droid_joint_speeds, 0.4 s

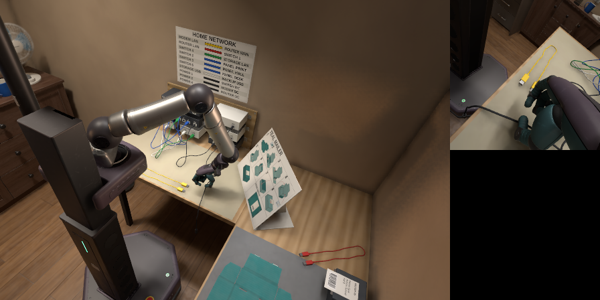R joints 55 67 10 87 2 60 -148, 319 -257 57, -13 -7 -99, -20 98 -4, 7, tips 18 31 106, 18 63 108, 6 44 74, -10 40 66, -22 39 60. Torso joints 782. Base. Camera -411 -650 997, 71 29 -64, 45 -89 9

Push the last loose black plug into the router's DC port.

[-0.03, 0.13, 0.00, -0.10, -0.09, 0.04, -0.10, 0.93, 0.000, 0.000, 0.000, 0.000, 0.000, 0.000, 0.000, 0.000, 0.000, 0.000, 0.000, 0.000, 0.000, 0.000, 0.000, 0.000, 0.000, 0.000, 0.000]
